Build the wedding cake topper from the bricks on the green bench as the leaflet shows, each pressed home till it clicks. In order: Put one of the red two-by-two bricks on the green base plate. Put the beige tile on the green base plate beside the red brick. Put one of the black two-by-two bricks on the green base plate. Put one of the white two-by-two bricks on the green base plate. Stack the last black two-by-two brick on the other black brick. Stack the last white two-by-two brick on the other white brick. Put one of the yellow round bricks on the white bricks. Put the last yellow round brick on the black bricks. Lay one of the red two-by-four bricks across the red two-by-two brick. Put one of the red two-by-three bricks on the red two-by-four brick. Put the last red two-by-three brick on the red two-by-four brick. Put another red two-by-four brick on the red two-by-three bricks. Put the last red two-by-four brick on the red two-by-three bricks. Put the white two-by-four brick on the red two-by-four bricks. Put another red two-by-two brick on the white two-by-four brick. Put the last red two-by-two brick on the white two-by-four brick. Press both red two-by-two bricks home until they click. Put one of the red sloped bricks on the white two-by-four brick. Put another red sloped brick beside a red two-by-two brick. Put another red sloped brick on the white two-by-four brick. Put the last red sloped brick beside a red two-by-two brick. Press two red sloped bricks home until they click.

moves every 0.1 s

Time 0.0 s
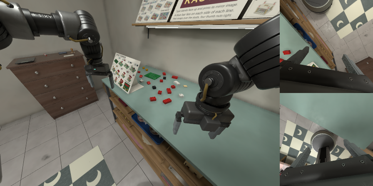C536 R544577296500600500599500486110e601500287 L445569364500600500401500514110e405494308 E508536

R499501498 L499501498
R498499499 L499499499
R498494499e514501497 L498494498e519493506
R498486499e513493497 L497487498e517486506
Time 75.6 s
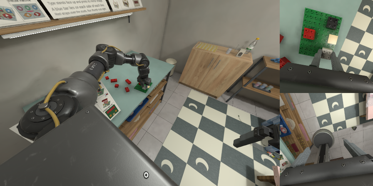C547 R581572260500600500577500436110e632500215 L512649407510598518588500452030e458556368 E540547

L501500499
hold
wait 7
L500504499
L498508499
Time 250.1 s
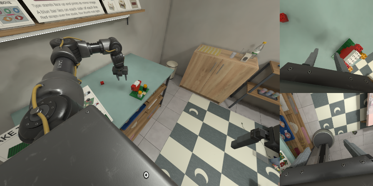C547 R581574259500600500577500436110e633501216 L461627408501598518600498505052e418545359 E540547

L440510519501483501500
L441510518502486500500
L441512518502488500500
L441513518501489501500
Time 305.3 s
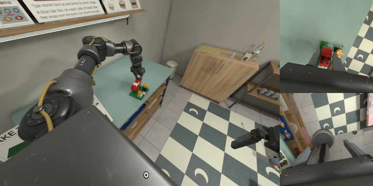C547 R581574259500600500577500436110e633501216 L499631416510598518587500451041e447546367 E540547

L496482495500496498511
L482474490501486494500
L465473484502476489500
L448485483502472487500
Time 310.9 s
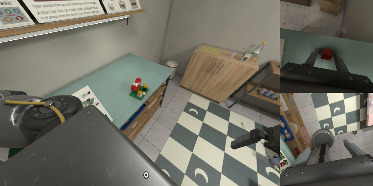C547 R581575259500600500577500436110e633501216 L327657303475593472426500568052e362547279 E540547

hold
L503500499500499500460
L503500499500499500460
L502500499500500500460
L502501498500500500460
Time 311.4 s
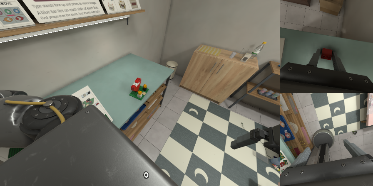C547 R581575259500600500577500436110e633501216 L327657303475593472426500567032e362547279 E540547

L502501498500500500468
hold
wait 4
Re488493518 L503492499e501507510
L506481502500501500500e501498510
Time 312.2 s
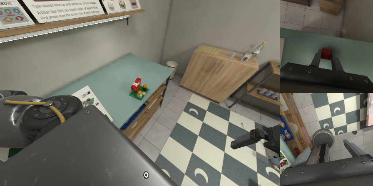C547 R581575259500600500577500436110e633501216 L327656303475593472426500567031e362546279 E540547

L512468510499506498500e502488512
L519464521498511496500
L530474534498514494500
L540490545498515493500
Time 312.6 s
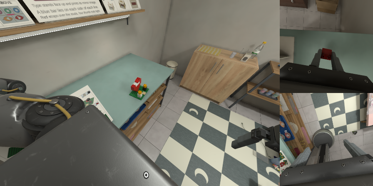C547 R581574259500600500577500436110e632501217 L333643311475593474435504576031e363537281 E540547

L545500550498514492500
L546501552498513492500
L546500550499513492500e512509555
L547499549499512492500e517504559
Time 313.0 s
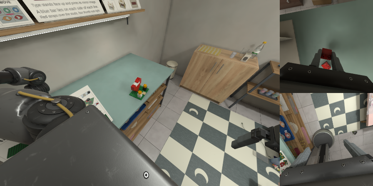C547 R581574259500600500577500436110e633501216 L351643331481595476452512587031e366538297 E540547

L548500549500512492500e519506557
L548500549500513493500e520510553
L548500548501515493500e521513549
L549499547501516492500e522513546
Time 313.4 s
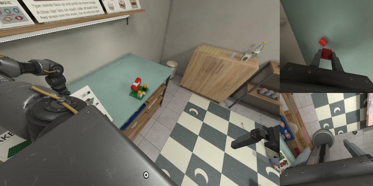C547 R581574259500600500577500436110e633501216 L368643351486597479470516594031e372539314 E540547

L550498546501519492500e523515544
L551497544502521492500
L554497543503524492500
L554497542504526492500
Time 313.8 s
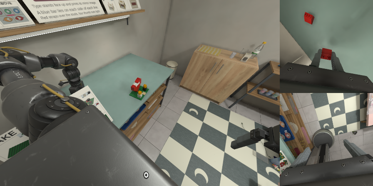C547 R581575259500600500577500436110e633501216 L385642368491598484495516599031e379544327 E540547

L555496540504529493500
L557495539506533493500
L559494536507537494500
L560492533509540495500
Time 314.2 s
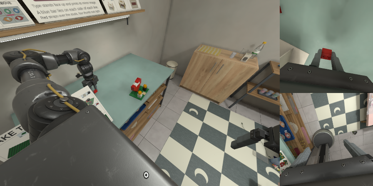C547 R581575259500600500577500436110e633501216 L410640386497600495544506590031e387550337 E540547

L561491529509542497500
L562490527510543498500
L564489524511543499500
L565487521511542500500
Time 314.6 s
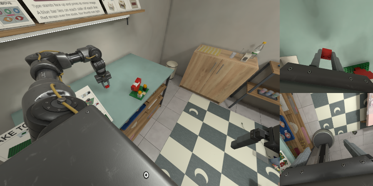C547 R581575259500600500577500436110e633501216 L433636397501600509586494550031e396556346 E540547

L565485516511540501500e523505518
L566483512511538501500
L565480506511535501500e523497516
L565479501510532502500e523492515
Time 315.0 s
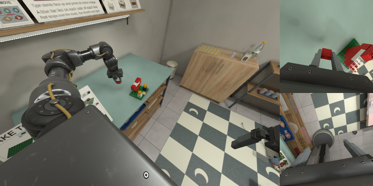C547 R581574259500600500577500436110e633501216 L459629403508597522600492498031e407557353 E540547

L566478496510529502500e524485515
L565481493509527501500e524484514
L556489493508523501500
L544497494507518501500
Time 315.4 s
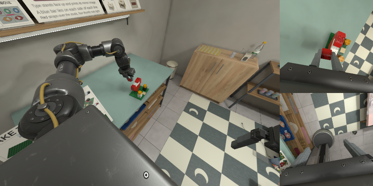C547 R581574259500600500577500436110e633501216 L481622402515594529593497464031e419551360 E540547

L529506497504511501500
L516510498502506500500
L506509499
hold
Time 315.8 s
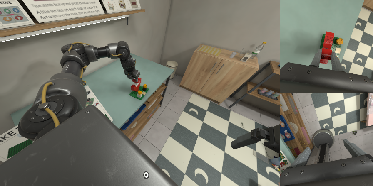C547 R581574259500600500577500436110e633501216 L491624402518593532587500451031e424552362 E540547

hold
L502500498
hold
hold
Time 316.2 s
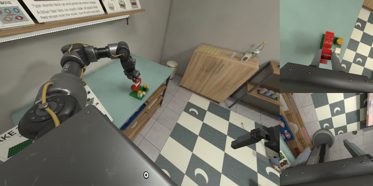C547 R581574259500600500577500436110e633501216 L491624402518593533587500451031e424552362 E540547

hold
hold
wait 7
L501500498500500501500
hold
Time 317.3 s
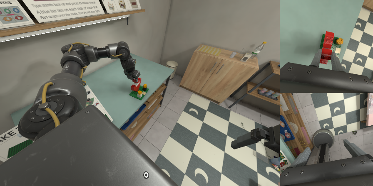C547 R581574259500600500577500436110e633501216 L491624402518593533587500451031e424552362 E540547

L502502498
L502506498
L501510498
L501512499
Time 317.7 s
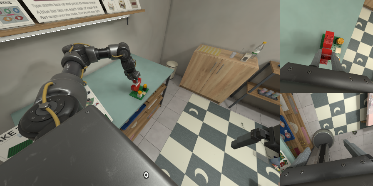C547 R581574259500600500577500436110e633501216 L491626402518593533587500451031e425553362 E540547

L501512499
L502509499
L502505499
L502503499
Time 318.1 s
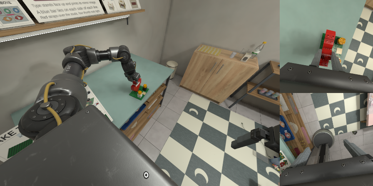C547 R581574259500600500577500436110e633501216 L491630402518593533587500451031e425555362 E540547

L501504498
L501505498
L501508498
L500508499499500501500
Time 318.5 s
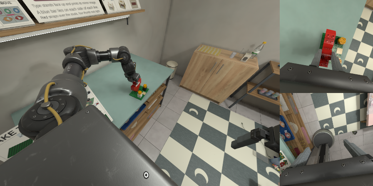C547 R581574259500600500577500436110e633501216 L491631402518593533587500451031e425555362 E540547

L500510499498500501500
L500511499
hold
L500509499498500502500
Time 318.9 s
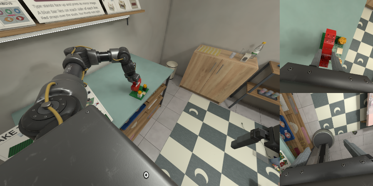C547 R581574260500600500577500436110e633501217 L491632403518593532587500451031e425556363 E540547

hold
hold
L501505499499500501500
L501501499500500500510
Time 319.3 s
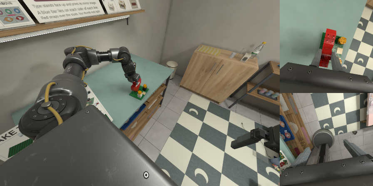C547 R581574259500600500577500436110e633501217 L491631402518593532587500451031e425556363 E540547

L501500499
hold
hold
L502498497
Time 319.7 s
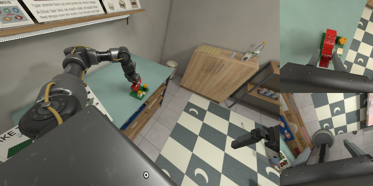C547 R581574259500600500577500436110e633501216 L491631402518593532587500451041e425556362 E540547

L502491496
L499484495500499500511
L488479490498494497500
L474481485496487494500
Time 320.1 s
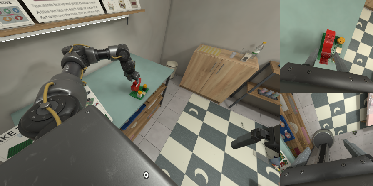C547 R581574259500600500577500436110e633501216 L489626400518593532588499453052e422553361 E540547

L456490484494481493500
L444501486493477495500
L436507488493475496500
L436507489493475497500
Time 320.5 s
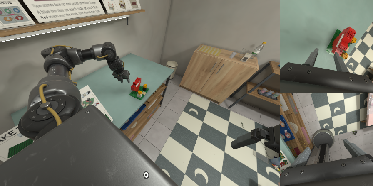C547 R581574259500600500577500436110e633501216 L469624396517594530598489482052e405552352 E540547

L436506489494475498500
L436505488494475498500
L436505486495475498500
L436506483495475498500
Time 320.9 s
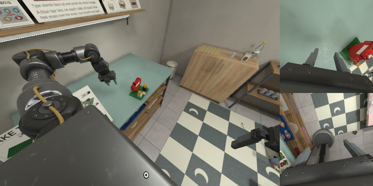C547 R581574259500600500577500436110e633501216 L442626391510596527597485517052e388551338 E540547

Re488493519 L438507480495475499500e467497461
L439507477495475499500e470498460
L442508474496476499500e474498461
L442509470496476500500e476496460
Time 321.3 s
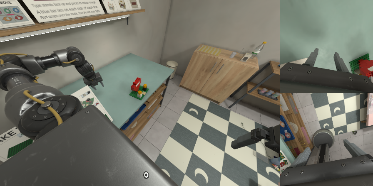C547 R581574259500600500577500436110e633501216 L417629383503597524586485549052e376549323 E540547

L444509466496477500500e480496462
L445510463496477500500e482496461
L448510461496478501500e484496462
L450511458496478501500e486498462
